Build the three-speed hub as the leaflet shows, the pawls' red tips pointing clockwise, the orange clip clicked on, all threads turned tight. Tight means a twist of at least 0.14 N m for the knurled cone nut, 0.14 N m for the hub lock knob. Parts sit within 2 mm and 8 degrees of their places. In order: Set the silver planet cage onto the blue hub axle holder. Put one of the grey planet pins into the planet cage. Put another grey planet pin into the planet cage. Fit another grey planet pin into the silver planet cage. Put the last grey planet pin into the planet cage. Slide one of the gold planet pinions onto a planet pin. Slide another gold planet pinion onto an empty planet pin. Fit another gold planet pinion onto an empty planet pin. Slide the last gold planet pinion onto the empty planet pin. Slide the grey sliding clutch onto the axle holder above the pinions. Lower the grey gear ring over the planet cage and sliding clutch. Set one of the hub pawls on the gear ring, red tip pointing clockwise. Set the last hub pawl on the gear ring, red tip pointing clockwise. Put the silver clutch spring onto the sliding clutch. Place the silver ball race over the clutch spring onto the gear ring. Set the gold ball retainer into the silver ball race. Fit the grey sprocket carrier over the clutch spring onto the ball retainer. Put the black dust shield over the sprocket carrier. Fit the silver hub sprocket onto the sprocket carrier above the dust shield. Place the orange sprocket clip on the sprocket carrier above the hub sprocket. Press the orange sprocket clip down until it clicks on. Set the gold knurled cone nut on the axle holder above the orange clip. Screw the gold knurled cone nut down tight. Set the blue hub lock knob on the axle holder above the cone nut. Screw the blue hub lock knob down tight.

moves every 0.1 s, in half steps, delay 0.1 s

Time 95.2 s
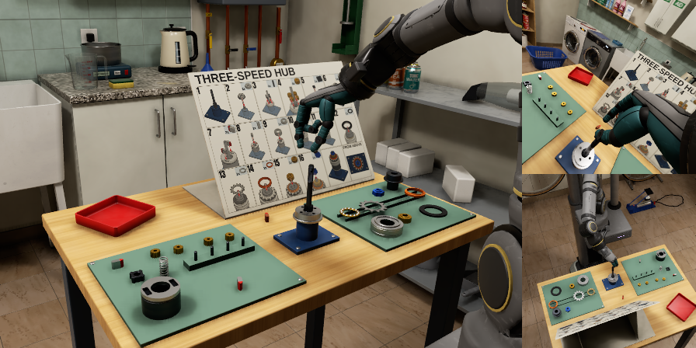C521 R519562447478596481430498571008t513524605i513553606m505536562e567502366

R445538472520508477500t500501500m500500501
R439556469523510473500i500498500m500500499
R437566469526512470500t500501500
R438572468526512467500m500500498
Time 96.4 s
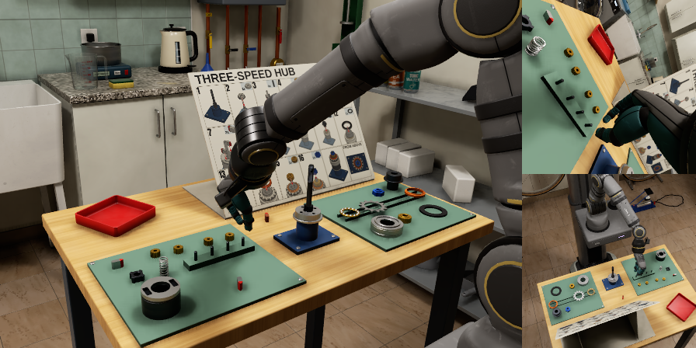C521 R493595433527595518442501582005t513527604i513552605m505537563e553505369

hold
hold
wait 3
R503500500
hold
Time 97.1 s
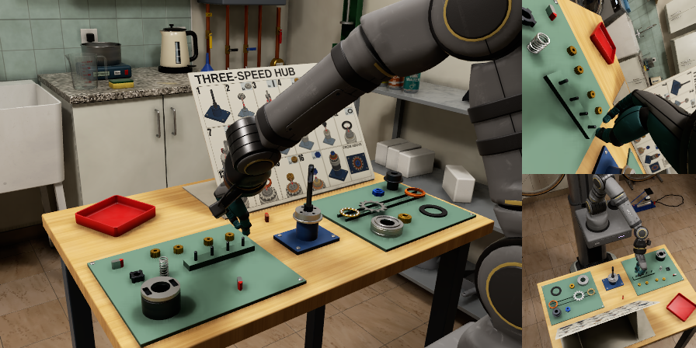C521 R492596433528594520443499582005t513527604i513552605m505537563e551506370

hold
hold
R503510503498500499500
R504520501
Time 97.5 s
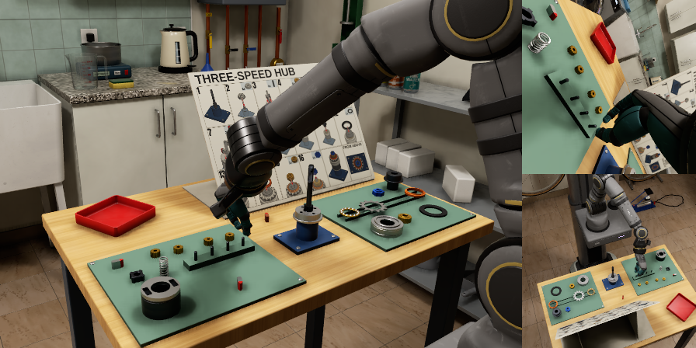C521 R493596433528594520443499582005t513527604i513552605m505537563e551506370

R504526501
R503524500
R502516501
hold
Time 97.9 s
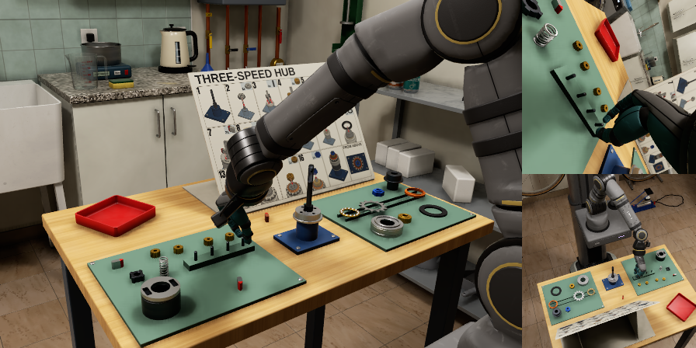C521 R493600433529594520443500582005t513527604i513552605m505537563e550507372

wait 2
Rt500502500i500499500
Rt500504500i500497500
hold
Rt499504500i500496500
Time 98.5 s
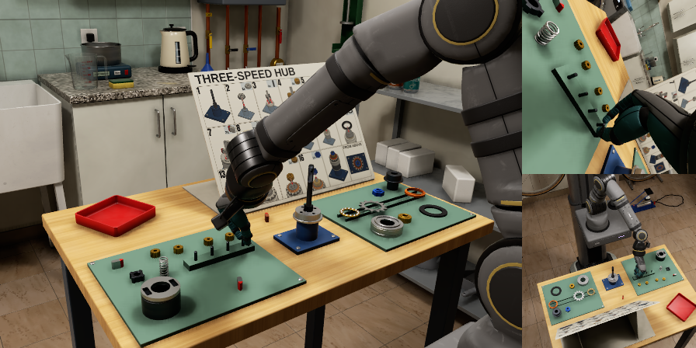C521 R493601433529594520443500582001t513530604i513550605m505537563e550507372

Rt500501500i500499500m500500499
Rt500501500i500499500
hold
Rt500501500i500499500
Rm500500501
Rt500502500m500500501
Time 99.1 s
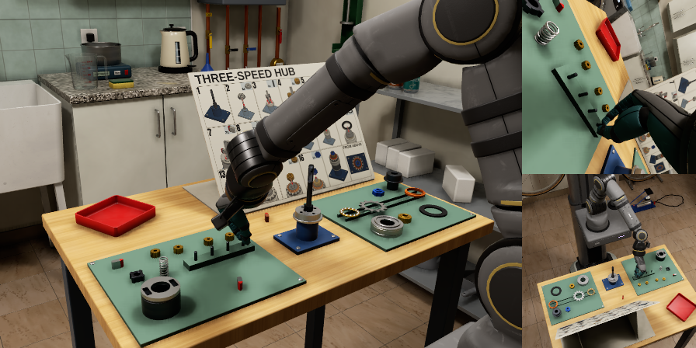C521 R493601433529594520443500582000t513531604i513548605m505537562e550507372

Rm500500499
Ri500498499
Rm500500498
Rt500502499
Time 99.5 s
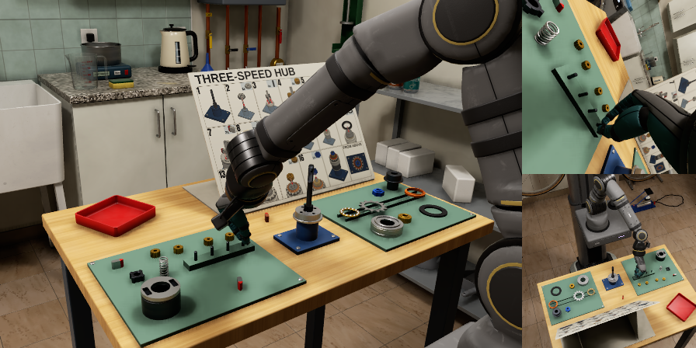C521 R493601433529594520443500582000t513532605i513547605m505537561e550507372

R502496501i500499500
R502480501
R504460501
R516440506t500501500
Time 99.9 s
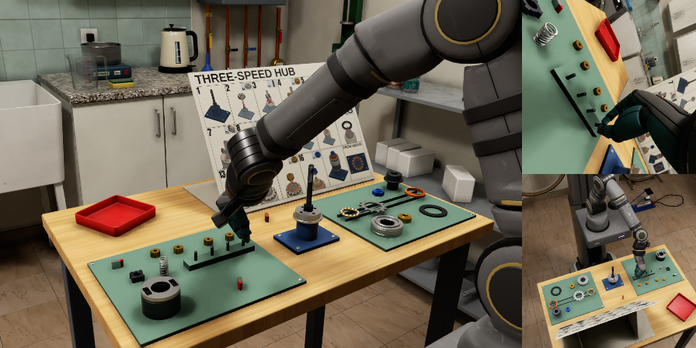C521 R493599433529594520443500582000t513532604i513548605m505537560e550507372

R534432513
R557430525
R578434532
R589446537
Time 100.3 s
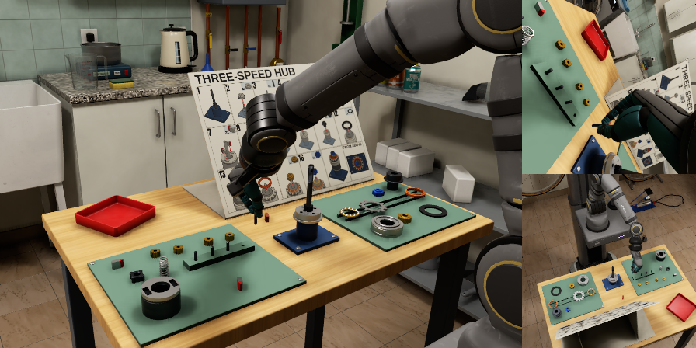C521 R500587436528594520443500582000t513532605i513548605m505537560e556504366

R590464540
R578488538500502500500
R562510532
R539524523
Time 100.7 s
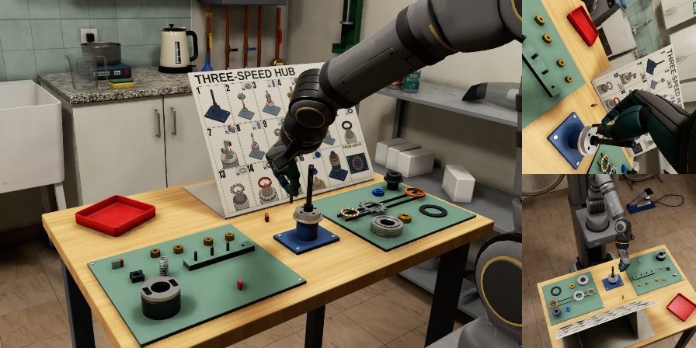C521 R516582443528594520443500582000t513532605i513548605m505537560e563501359

R522528514
R509520508
hold
hold
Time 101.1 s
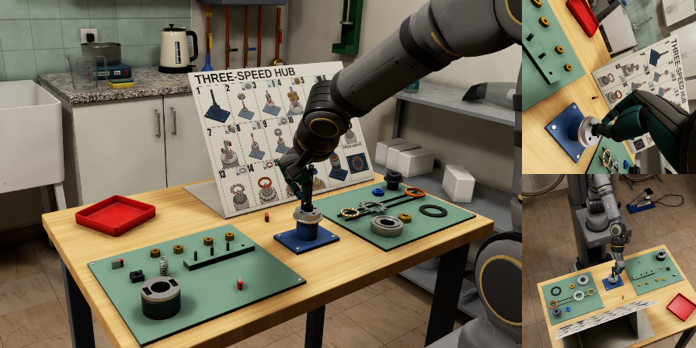C521 R518586445528594519443500582000t513532605i513548605m505537560e563502361

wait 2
R499502502
R499504502
R499506502
hold
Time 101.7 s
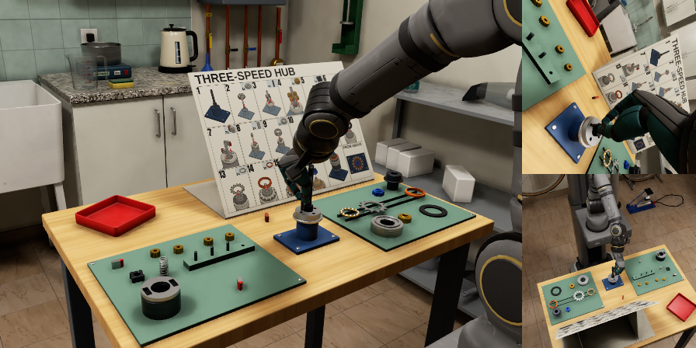C521 R518587445528594519443500582000t513532605i513548605m505537560e563502362

R500504500
R500504500
hold
R500504503
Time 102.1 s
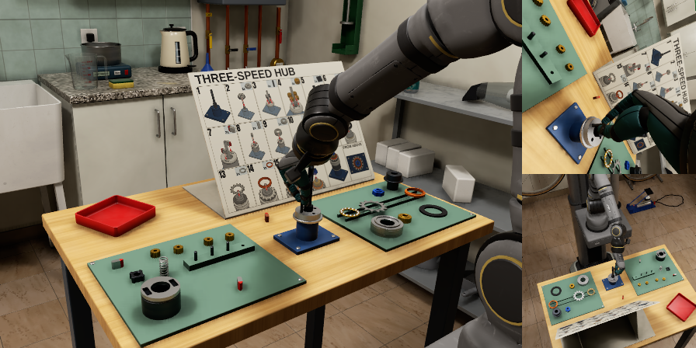C521 R518587444528594520443500582000t513532605i513548605m505537560e562502362

R500506503
R500508503
R500510500
R500510500
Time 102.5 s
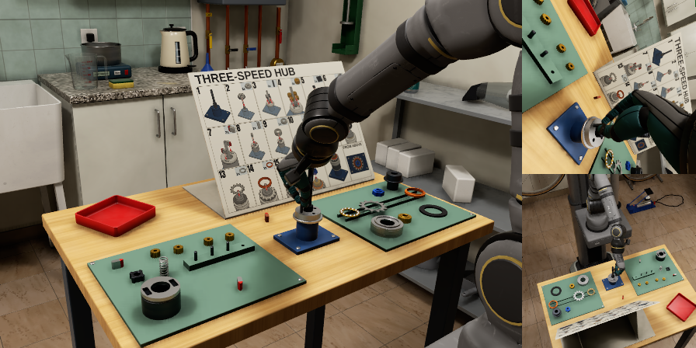C521 R518588445528594520443500582000t513532605i513548605m505537560e562502362

hold
R502504501
hold
hold
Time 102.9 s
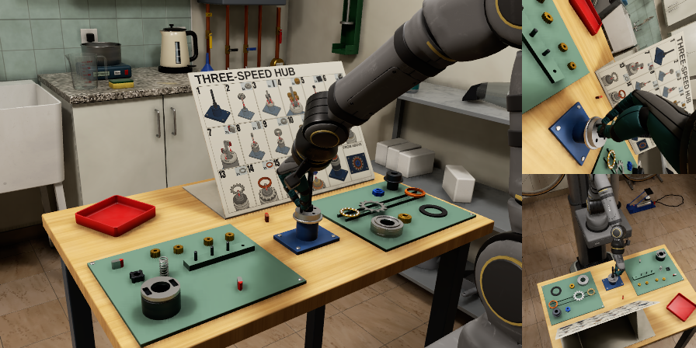C521 R518590445528594520443500582000t513532605i513548605m505537560e562502363

hold
Rt500501500i500499500
Rt500499500i500499500
Ri500501500
Rt500498500i500502500
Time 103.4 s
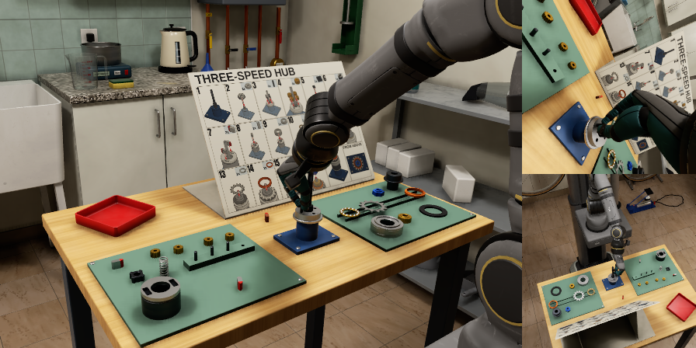C521 R518590445528594520443500582000t513531605i513548605m505537560e562502363

Rt500498500i500503500
Rt500496500i499503500
Rm500500501
hold
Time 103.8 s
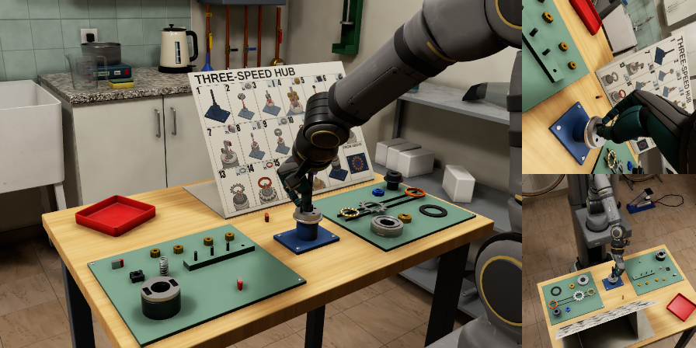C521 R518590445528594520443500582001t513529605i513550605m505537560e562502363

Ri500501500m500500502
hold
R497490500500502500500
R494476498500506500500
R481468492500514500500
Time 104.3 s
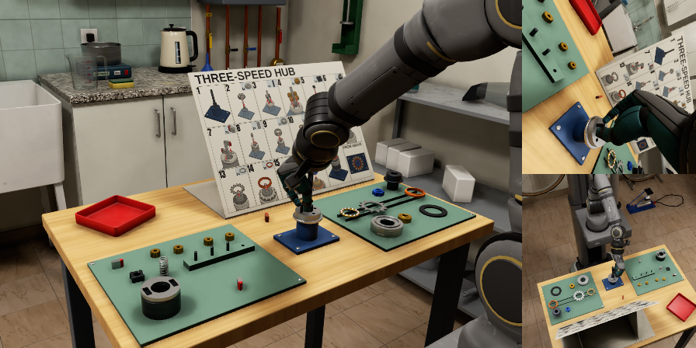C521 R518589445528594519444500583004t513527605i513551605m505537562e562502363

R465470483499526502500
R447480476500534500500
R437494472500540500500
R434508472500544500500
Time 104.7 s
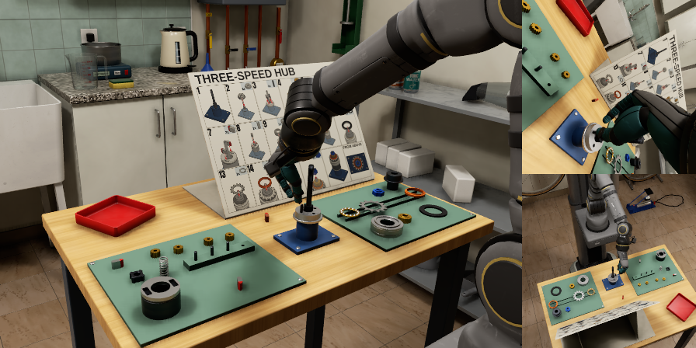C521 R512584441531594514457500591004t513527605i513551605m505537562e559503364

R436516474500544500500
R438522474500544500500
R438524474500544500500
R440526475500544500500
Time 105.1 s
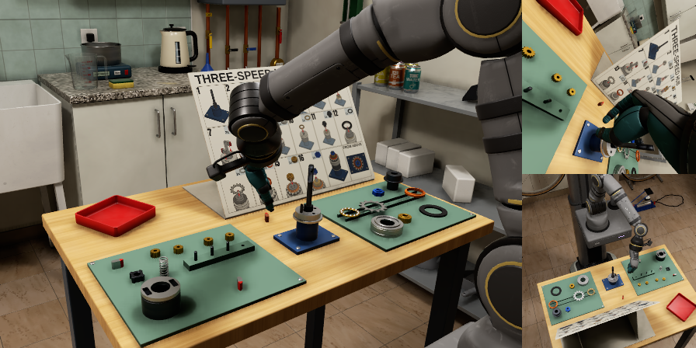C521 R502587436533594507480500598004t513527605i513551605m505537562e552506370

R438530474500544500500
R444534476500540500500
R453536478500536500500
R469530487500526500500
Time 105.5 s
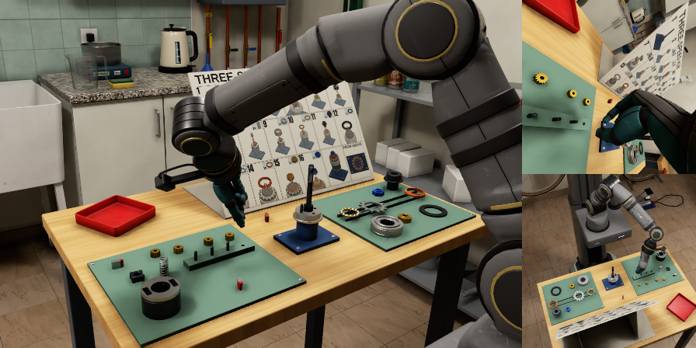C521 R491592431534594498507500600004t513527605i513551605m505537562e540513376

R484518494
R496506499
hold
hold
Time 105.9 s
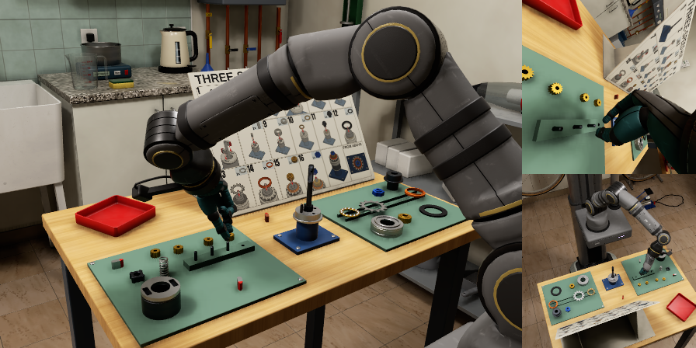C521 R487596429534594494518500598004t513527605i513551605m505537562e534518378

R502510501
R500522500
R500528500
R500526500
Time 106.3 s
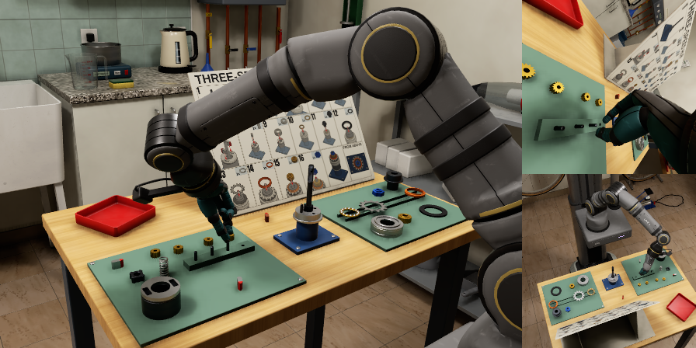C521 R487598429534594494518500598004t513527605i513551605m505537562e534518379

R502516501
hold
hold
hold
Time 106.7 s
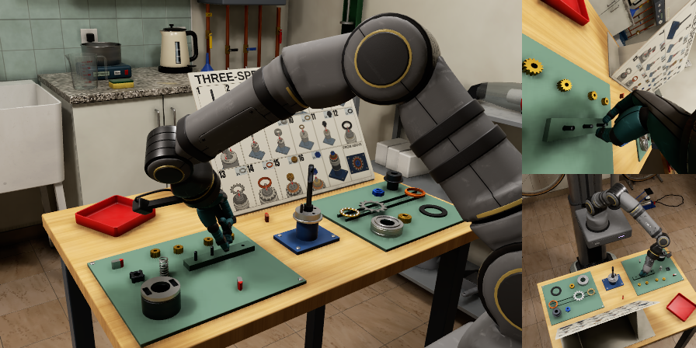C521 R486601429534594494518500598004t513527605i513551605m505537562e533519379

Rt500503500i500497500
Ri500498499
Rt500503499m500500499
Rt500502500i500498500m499500500
Ri500499500m500500499
Rt500501500m500500499
Rt500501500i500499500m501500500
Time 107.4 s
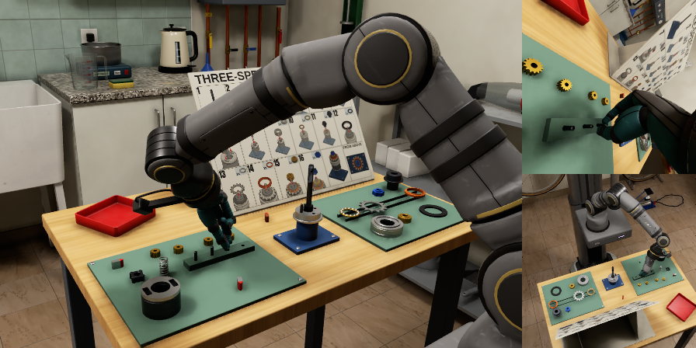C521 R486601429534594494518500598000t513531605i513548605m505537562e533519379

Rt500502499
Rm500500499
hold
Rt500501500
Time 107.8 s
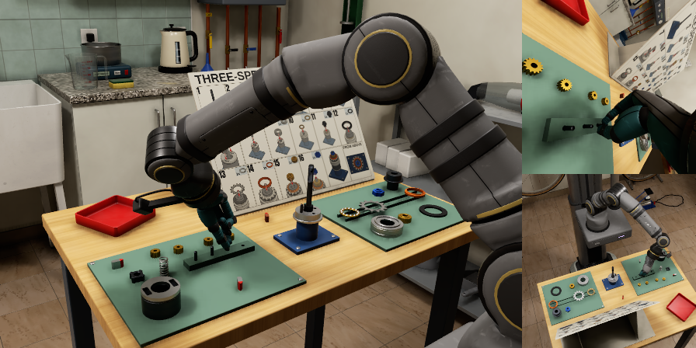C521 R486601429534594494518500598000t513532604i513548605m506537562e533519379

hold
hold
Rm500500499
R502500501
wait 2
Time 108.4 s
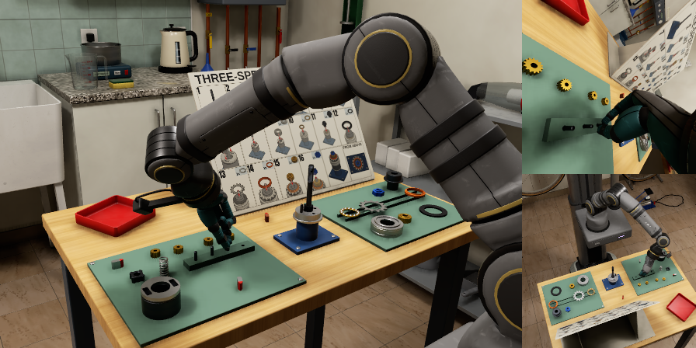C521 R486601429534594494518500598000t513532604i513548605m505537560e533519379

R502480501500502500500
R505462504500504500500
R516446511500508500500
R533444523500514500500
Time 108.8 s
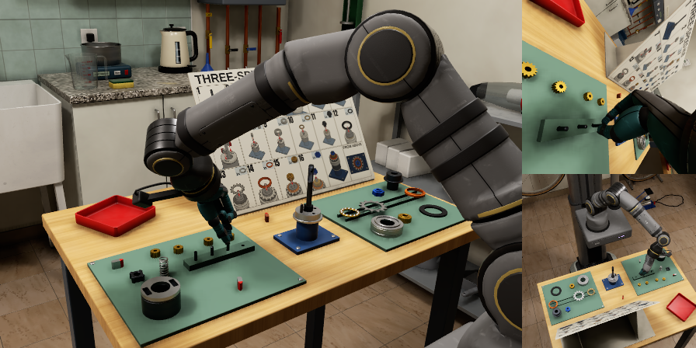C521 R487597429534594493519500598000t513532604i513548605m505537560e534518379

R557446538500522500500
R575450551500526500500
R591456560500530500500
R596464563500532500500
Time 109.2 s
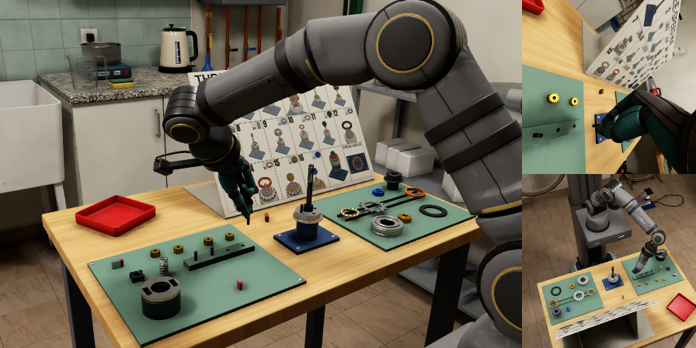C521 R497588436532594489532500595000t513532604i513548605m505537560e538515378

R596472563500532500500
R591480560500530500500
R576490549500524500500
R560500538500518500500
